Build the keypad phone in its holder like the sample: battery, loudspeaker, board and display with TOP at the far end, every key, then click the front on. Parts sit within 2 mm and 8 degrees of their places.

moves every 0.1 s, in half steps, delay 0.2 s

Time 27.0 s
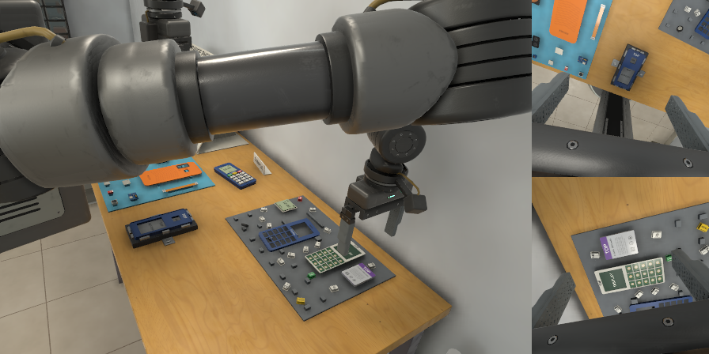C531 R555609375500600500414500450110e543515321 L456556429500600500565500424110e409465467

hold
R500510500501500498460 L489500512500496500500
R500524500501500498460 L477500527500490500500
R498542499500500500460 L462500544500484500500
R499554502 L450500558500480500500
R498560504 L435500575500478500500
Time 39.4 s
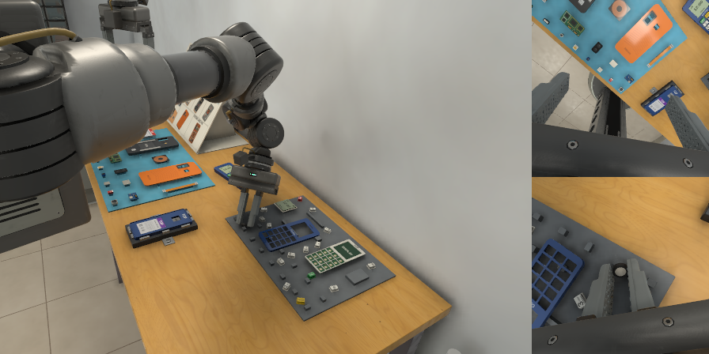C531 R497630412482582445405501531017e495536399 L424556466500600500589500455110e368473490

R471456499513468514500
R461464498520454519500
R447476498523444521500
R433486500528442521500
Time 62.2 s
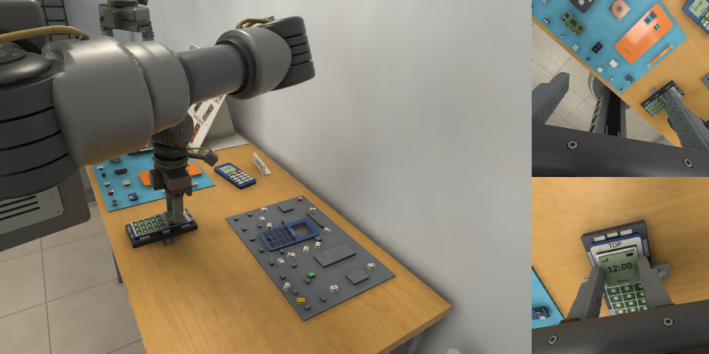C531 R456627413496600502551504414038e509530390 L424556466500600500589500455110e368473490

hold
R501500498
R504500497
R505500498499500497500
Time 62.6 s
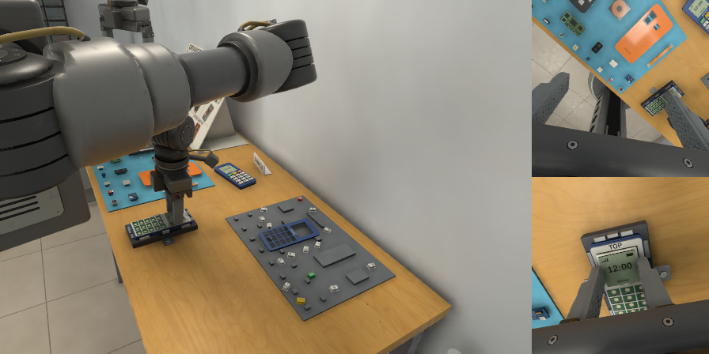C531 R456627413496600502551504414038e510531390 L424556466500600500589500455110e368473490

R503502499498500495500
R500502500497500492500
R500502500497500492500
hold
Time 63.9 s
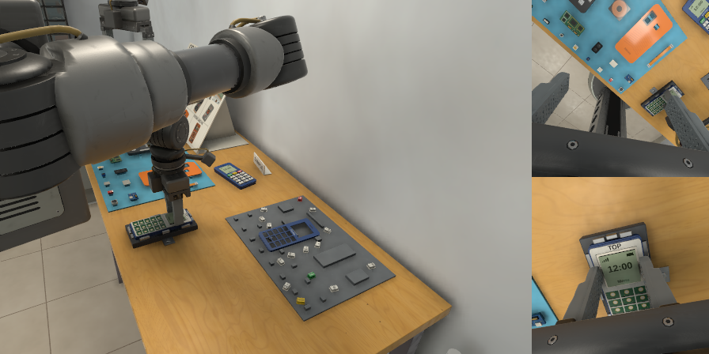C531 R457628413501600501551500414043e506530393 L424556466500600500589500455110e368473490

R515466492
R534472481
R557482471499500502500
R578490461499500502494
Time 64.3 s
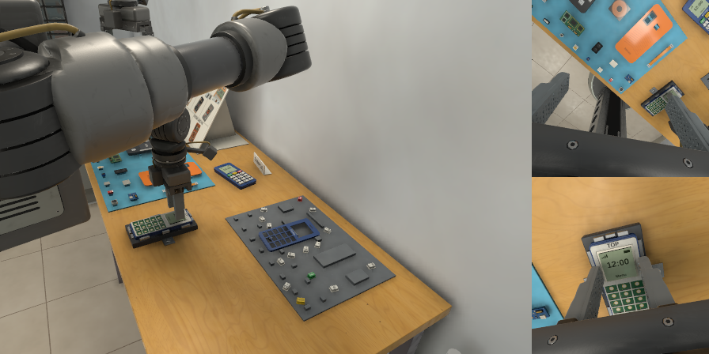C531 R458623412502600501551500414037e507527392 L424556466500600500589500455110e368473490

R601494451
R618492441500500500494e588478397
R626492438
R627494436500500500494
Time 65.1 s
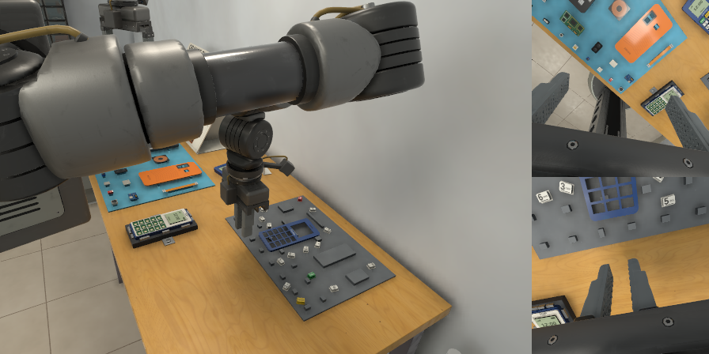C531 R500620391500600501551501414015e536521356 L424556466500600500589500455110e368473490

R610512446e523502402
R593516453e515508422
R569526466e508514453
R548536475
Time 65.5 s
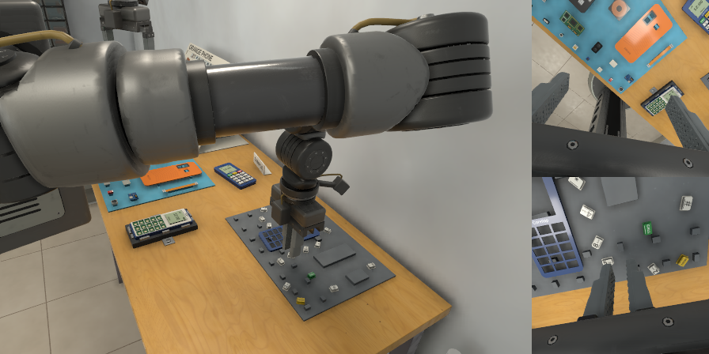C531 R523622380499600500551500414015e543521333 L424556466500600500589500455110e367473490

R526528489
hold
R502500501
hold
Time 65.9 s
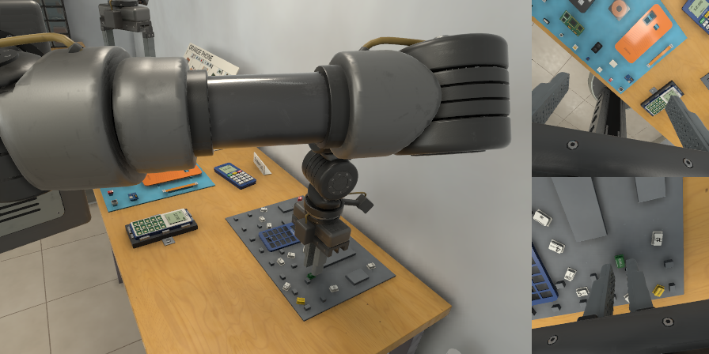C531 R532627376500600500551500414015e544525326 L425556466500600500589500455110e368473490

hold
R498514499500502500500
R498526499
R498526499
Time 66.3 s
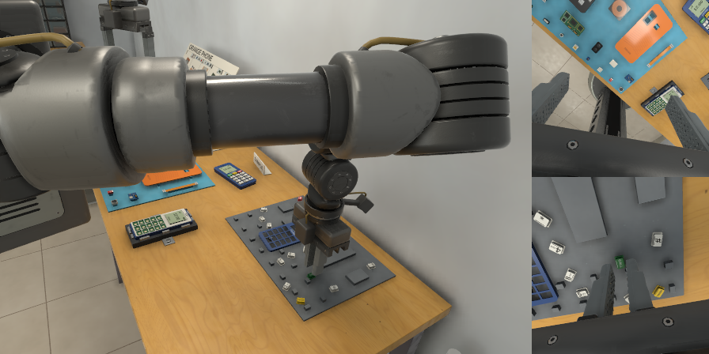C531 R532627376500600500551500414015e544525326 L424556466500600500589500455110e368473490

R500514500
R500506500
R500502500500500500497
hold
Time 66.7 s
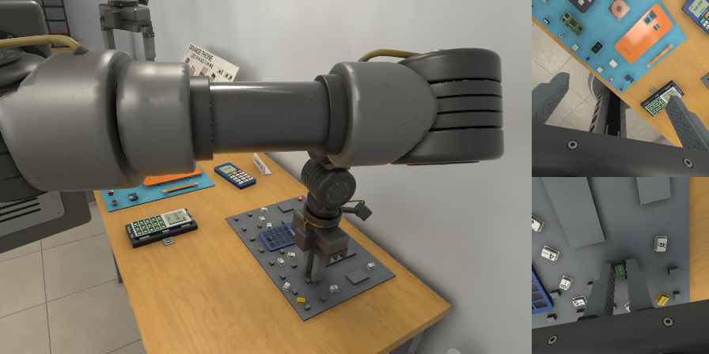C531 R532632376500600500550500414015e544528326 L425556466500600500589500455110e368473490

hold
R500500500500500500497
hold
R498498499500500500497
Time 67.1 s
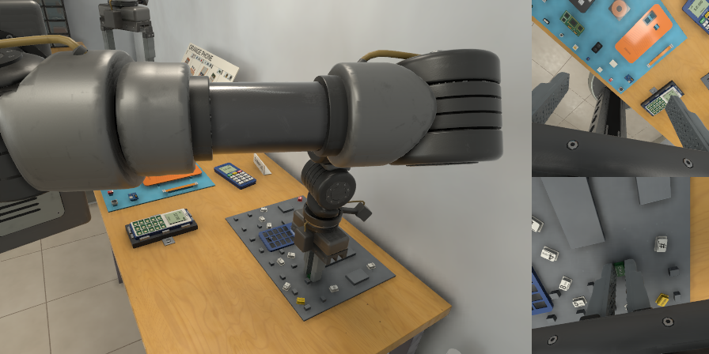C531 R532632376500600500550500414010e544528326 L424556466500600500589500455110e368473490

hold
R500500500
R500498500
R500484500
R497468501
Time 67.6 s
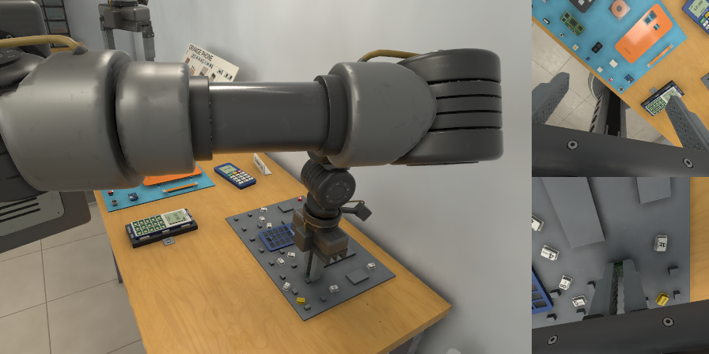C531 R532632375500600500550500414008e544528326 L424556466500600500589500455110e368473490

R485454508500490500500
R466450514500476500500
R445458524500460500500
R425472534500450500500
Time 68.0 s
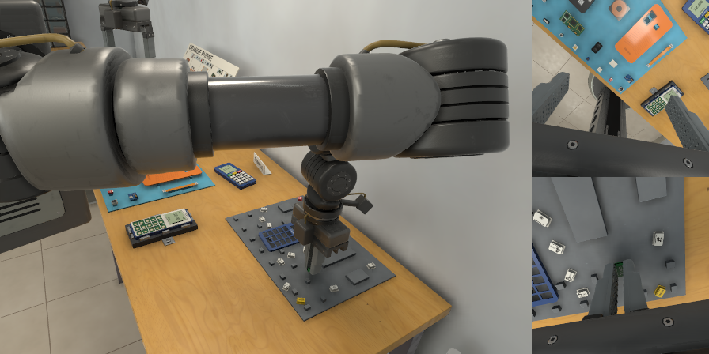C531 R531627376500600500552500414008e544525326 L425556466500600500589500455110e368473490

R404484543500444500500e483482581
R387490550499442502500e476486600
R379492553499442502500e465490612
R374494553499442502500e455496619
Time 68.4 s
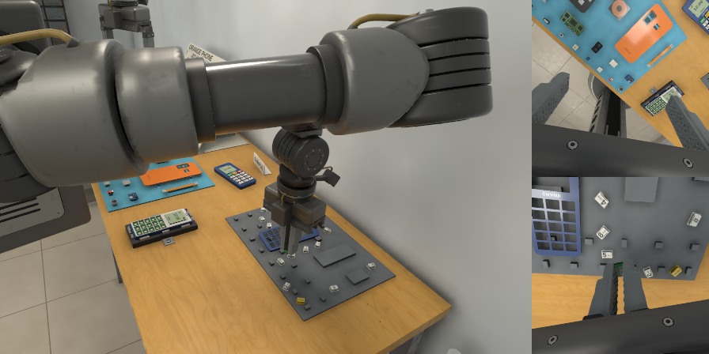C531 R517620382500600500576500435008e542520336 L424556466500600500589500455110e368473490

R377494552500444500500e446498620
R379498553500444500500e438502619
R377504552500442500500e426506619
R377506552500442500500e414508616
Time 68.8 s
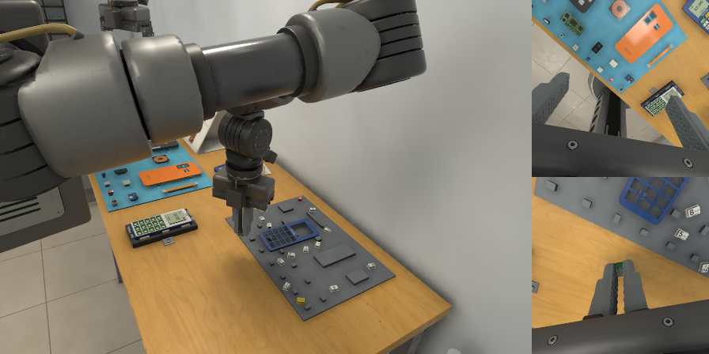C531 R493619392500600499595500469008e534518359 L424556466500600500589500455110e368473490

R376506554501444503500e408510606
R380508551501444503500
R394506545502444501500
R409506537500444500500
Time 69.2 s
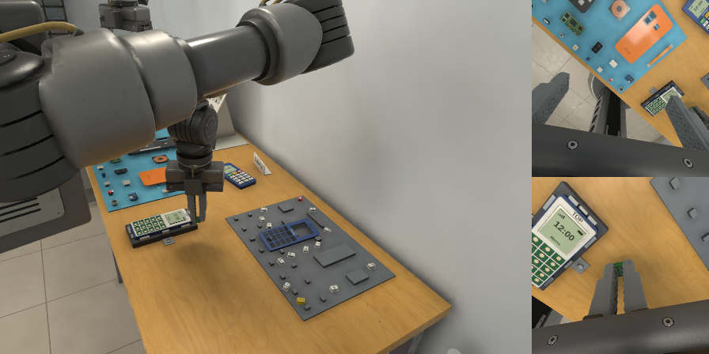C531 R469620403500600499600500509008e517520382 L424556466500600500589500455110e368473490

R435510527500454500500
R453518521499466502500
R477522511502482501500
R491522504
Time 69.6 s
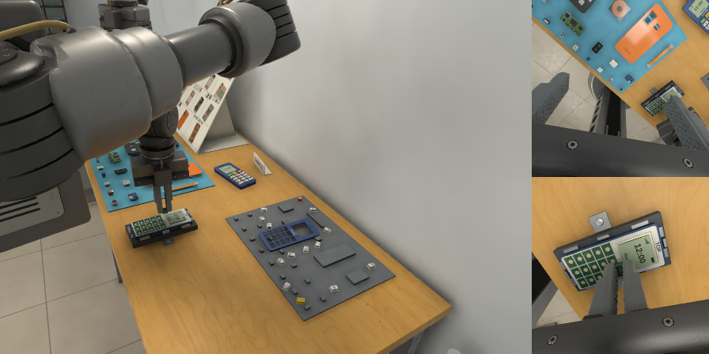C531 R450621411500600499590500544008e501522396 L424556466500600500589500455110e368473490

R500518500
R503512499500500500500
R503506499
R500502500
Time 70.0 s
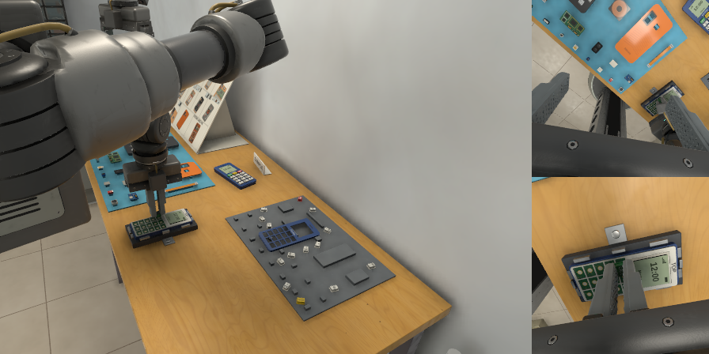C531 R447626412500600500586500551008e498525398 L424556466500600500589500455110e368473490

hold
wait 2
R500502500
hold
R499502502
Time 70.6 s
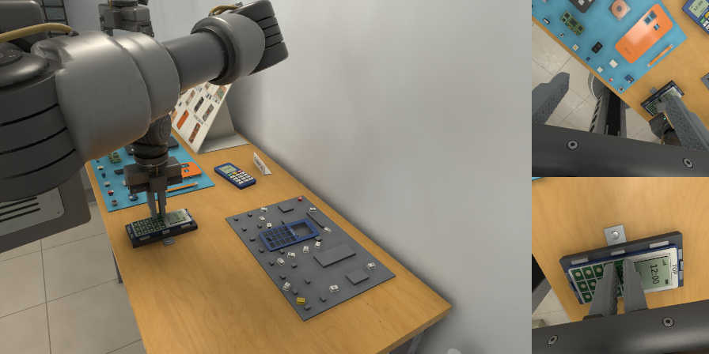C531 R447626412500600499586500551008e498526398 L424556466500600500589500455110e368473490

hold
hold
hold
hold
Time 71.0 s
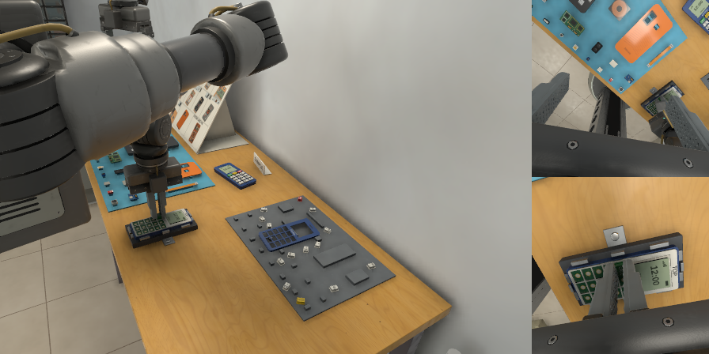C531 R447627412500600499586500551008e497526398 L424556466500600500589500455110e368473490

R501500498500500500506
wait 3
R500498500
R500486500
R503474499500500500506
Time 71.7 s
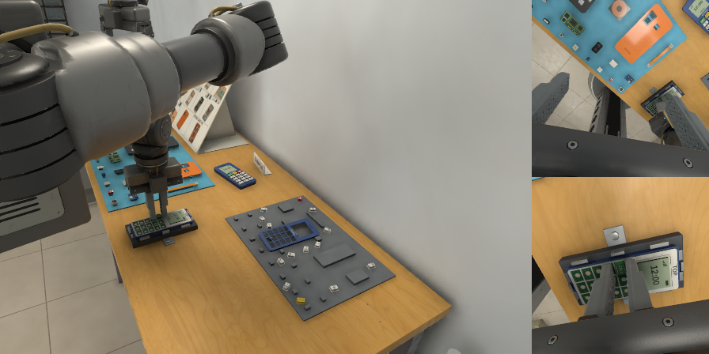C531 R447627412500600499586500551014e498527398 L424556466500600500589500455110e368473490

R513472491500502500500
R529478479500506500500
R549486465500510500500
R569492452500512500500
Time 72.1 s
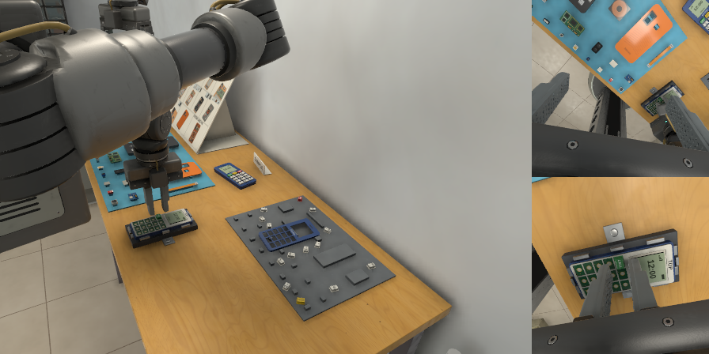C531 R448623412500600499586500551020e499523397 L424556466500600500589500455110e368473490

R592494439500514500500e581484433
R605494430500514500500
R612492425500514500500
R613494423500514500500
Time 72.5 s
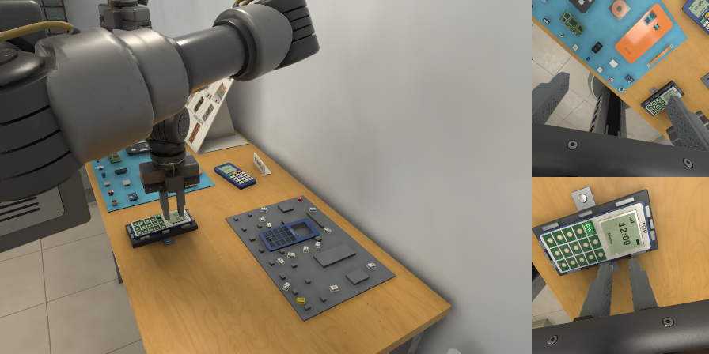C531 R461621403500600500590500544020e511521388 L424556466500600500589500455110e368473490

R611496422500512500500
R611500424498512499500e578492369
R612502425498514499500e564494364
R611504426498514499500e553498361
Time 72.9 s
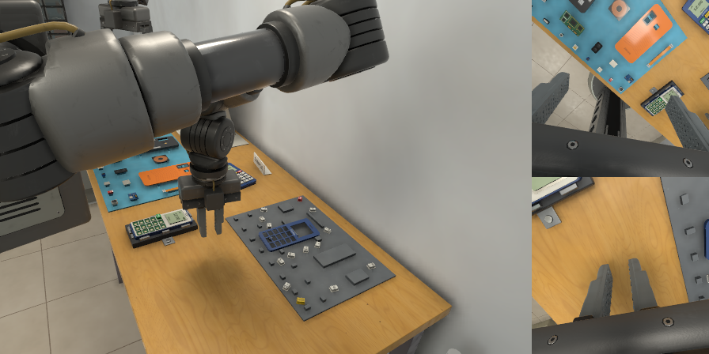C531 R483620388500600500593500536020e530519365 L424556466500600500589500455110e368473490

R612508425500514500500e542504355
R608508425500512500500
R599510434500514500500e521520370
R580516444500514500500e511532395
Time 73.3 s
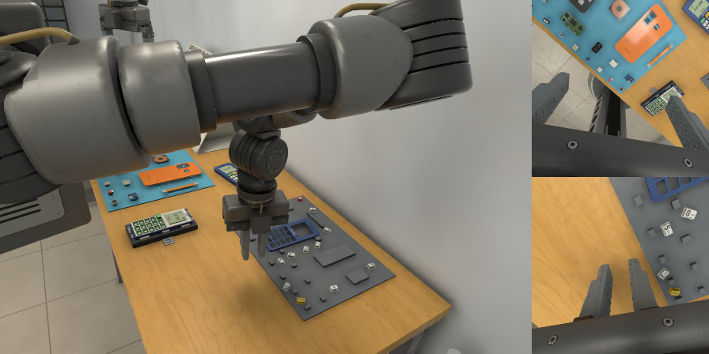C531 R505621374500600500596501527020e541518337 L424556466500600500589500455110e367473490

R561528459498512499500e507536425
R544536471499508497500e503528454
R525524486
R510510494
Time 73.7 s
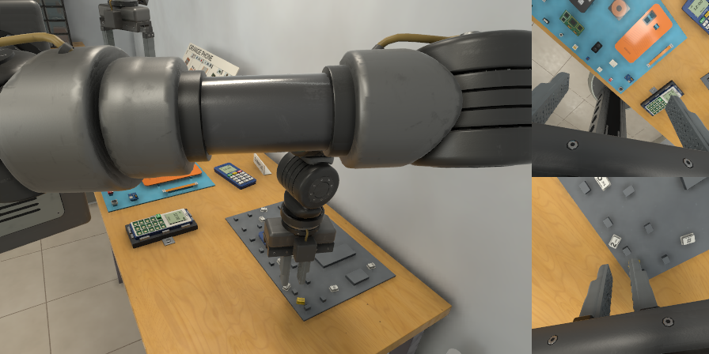C531 R522624362499600500598501518020e544524315 L424556466500600500589500455110e368473490

R500502500500500500500
hold
hold
R499514502
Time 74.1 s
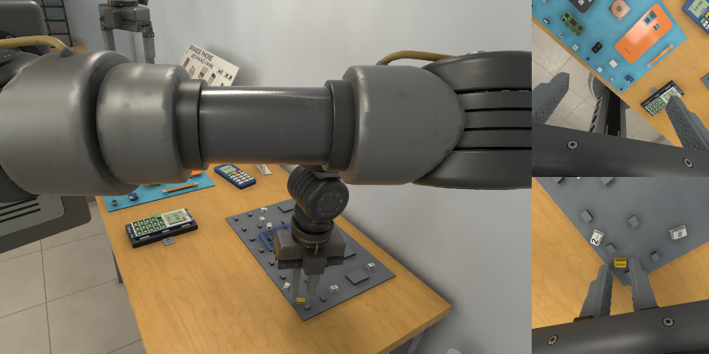C531 R525627360500600499599500516020e545525312 L424556466500600500589500455110e368473490

R499528502
R500526500
R500516500
hold
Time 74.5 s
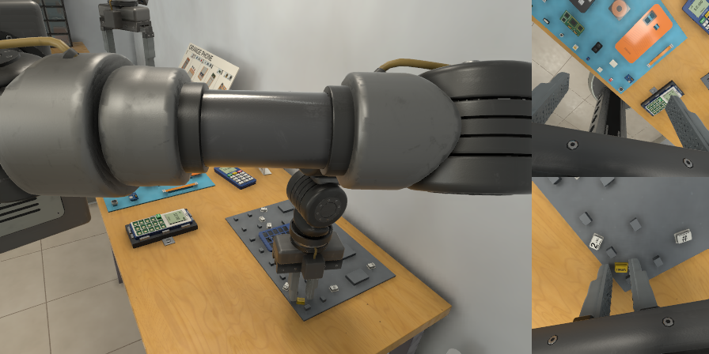C531 R525630360500600499599500516020e545527313 L424556466500600500589500455110e368473490

R498502499500502500497
hold
R500500500500500500497
hold
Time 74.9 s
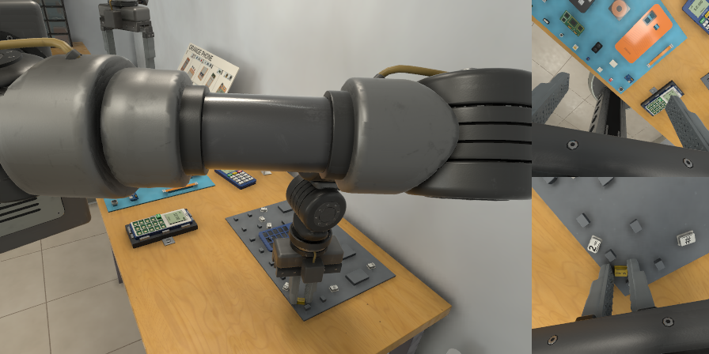C531 R525632360500600499599500516017e545529314 L424556466500600500589500455110e368473490

R500498500500500500497
hold
R500500500500500500497
hold
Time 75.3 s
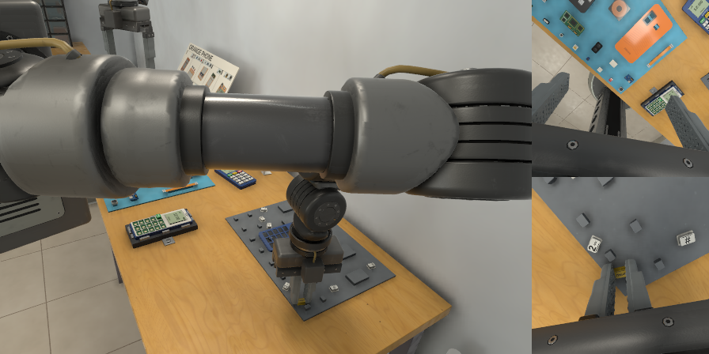C531 R525632360500600499599500516013e545529314 L424556466500600500589500455110e368473490

R500498500
R500484500
R497468501500498500500
R485454508500486500500
R470448519500472500500
R450458533500452500500
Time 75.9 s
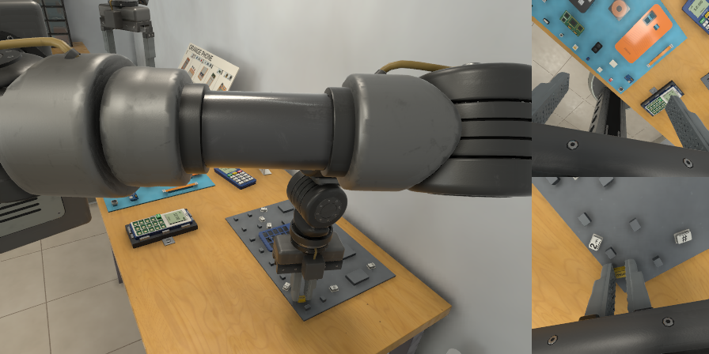C531 R525629360500600500599500516013e545527313 L425556466500600500589500455110e368473490

R434472543500438500500
R414486555500430500500e488486608
R400490564500430500500e481484630
R390492570500430500500
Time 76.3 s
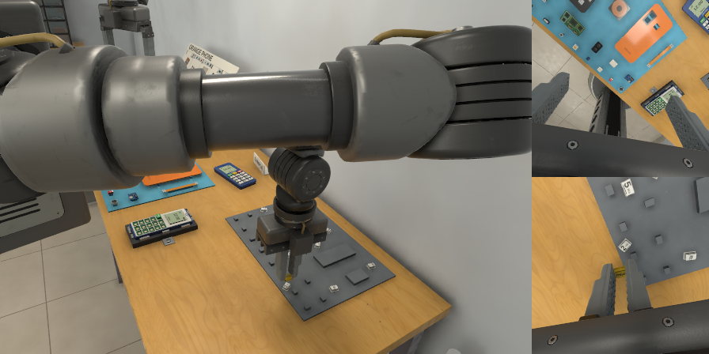C531 R516621366500600500590500544013e544522321 L424556466500600500589500455110e368473490

R389492569499430502500
R389496569499430502500
R389498569500430500500
R390502567500430500500e424502632
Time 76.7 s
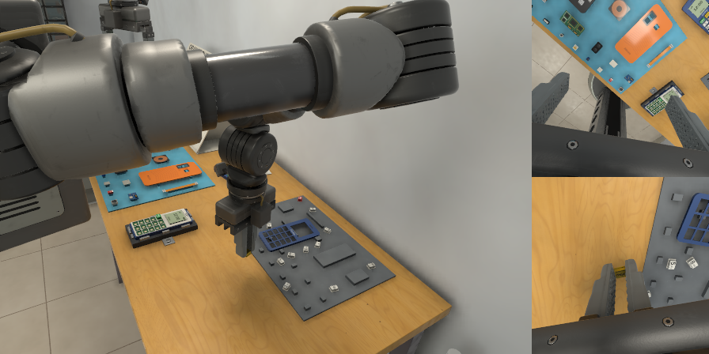C531 R496619379500600499559500581013e538520348 L424556466500600500589500455110e368473490

R390506567500430500500e415506623
R391506568500430500500e411510609
R391508568501430503500e408510597
R405506559501430503500e415504578
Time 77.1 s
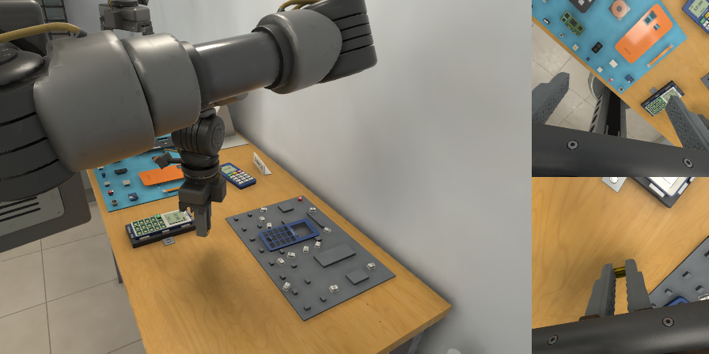C531 R474619392501600499515501599013e523521375 L424556466500600500589500455110e368473490

R420504551500432500500e423504564
R441510537500442500500e439514545
R458518526500458500500e455516531
R478522513502476501500
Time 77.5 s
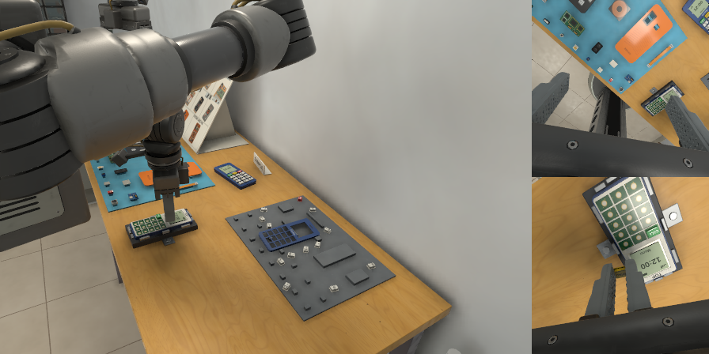C531 R455621404501600499467501594013e506522392 L424556466500600500589500455110e368473490

R493522505
R502516501
R503512499
hold
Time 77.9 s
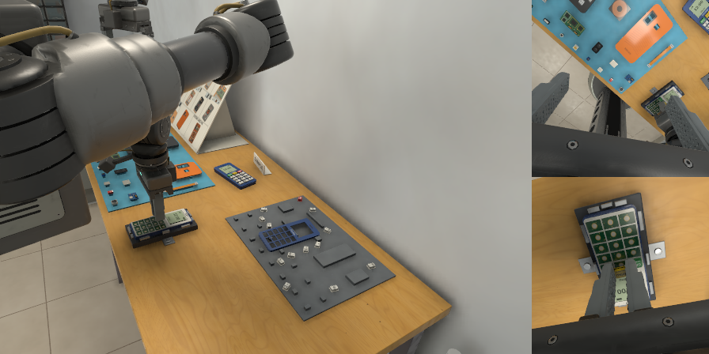C531 R449625408501600500448501586013e500526396 L424556466500600500589500455110e367473489

R500504500
hold
hold
hold
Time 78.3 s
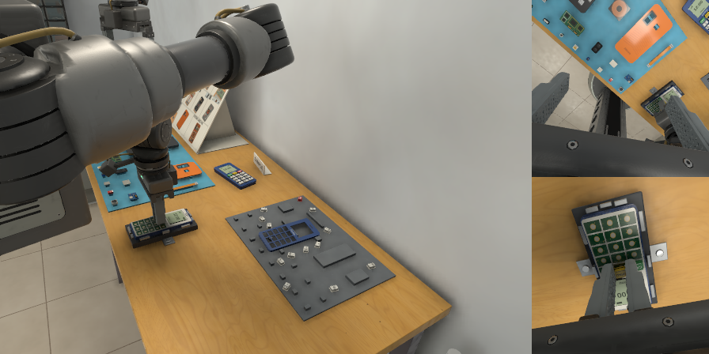C531 R449626408501600500449500586013e500527396 L424556466500600500589500455110e367473489

R499500497
R496500498
R496500498
hold
hold
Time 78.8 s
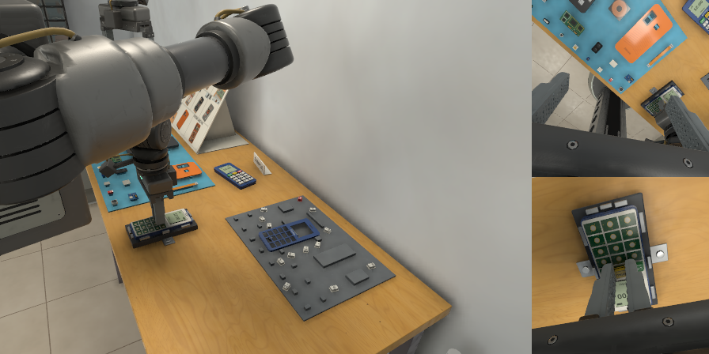C531 R448626408501600500449500586013e500527397 L424556466500600500589500455110e367473489

hold
hold
R500500500500500500506
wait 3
R501498498
R501486498
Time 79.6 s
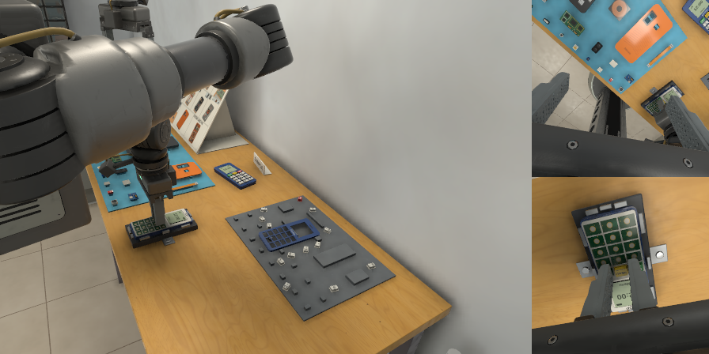C531 R448626408501600500449500586019e500527397 L424556466500600500589500455110e367473489

R502474501500502500500
R514474507500506500500
R531480514500510500500
R555488524500516500500
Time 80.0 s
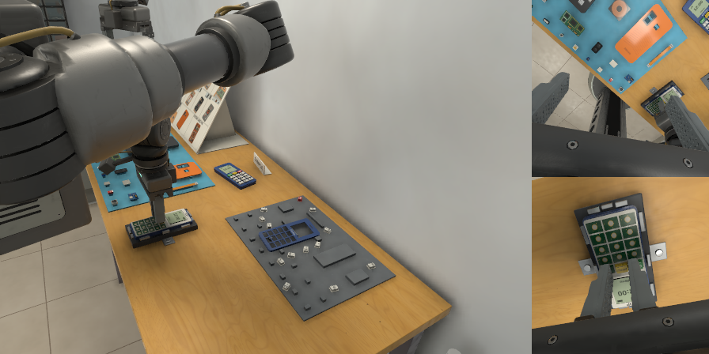C531 R449625408501600500449500586019e500525396 L424556466500600500589500455110e367473489

R574494531500522500500
R595496539500524500500
R611494547500526500500
R618492551500526500500
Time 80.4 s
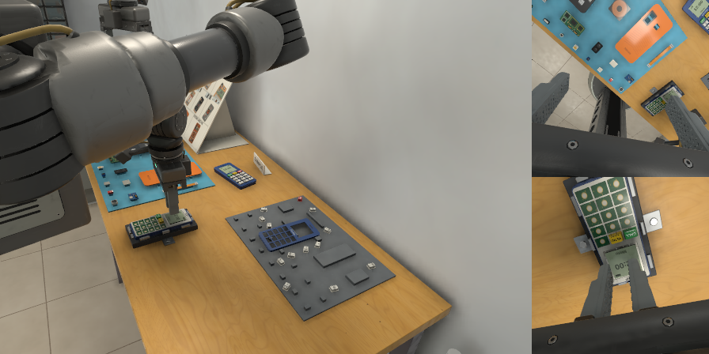C531 R458621412501600500458501591019e507523391 L424556466500600500589500455110e367473489

R620492552500526500500
R620496552500524500500
R621498553500524500500
R620502552501526498500
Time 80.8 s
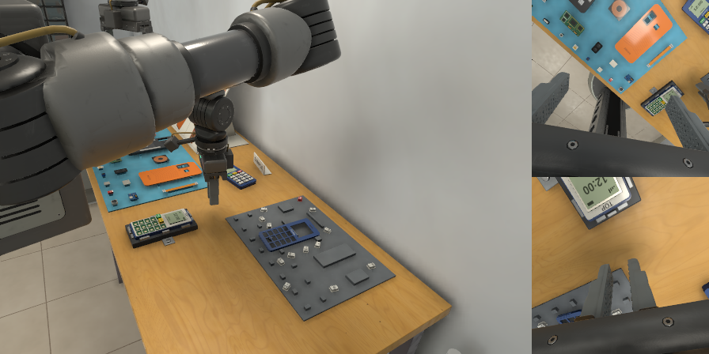C531 R480620422500600499475501597019e516521383 L424556466500600500589500455110e367473489

R620506552501526498500
R620508552501526498500
R618508551501524498500
R604512546501524498500
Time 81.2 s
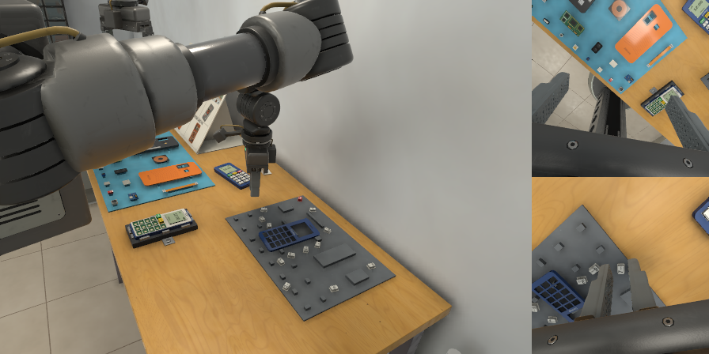C531 R504620432500600499492501600019e519523380 L424556466500600500589500455110e367473489

R587518537500524500500
R564528528501520498500
R545536521501516498500
R523528512
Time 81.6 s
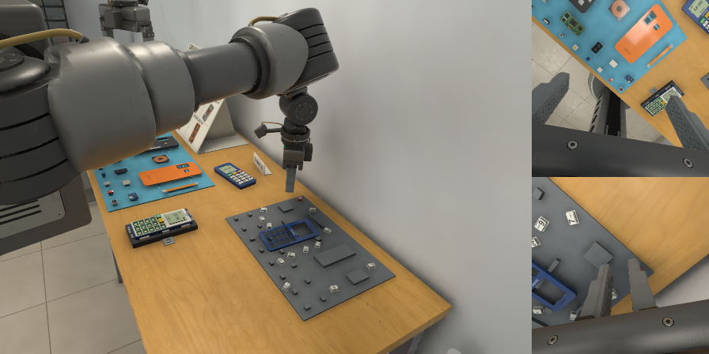C531 R526622441500600499509501600019e514528385 L424556466500600500589500455110e367473489

hold
hold
hold
hold
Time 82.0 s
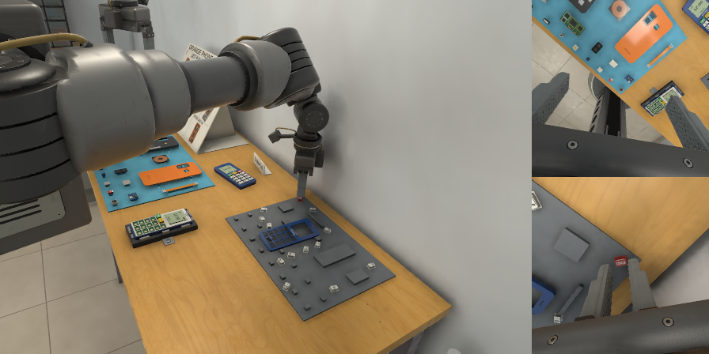C531 R532627444500600499516501599019e510535390 L424556466500600500589500455110e367473489

R500514500500502500500
R499526502500504500500
R497528501
R498516499
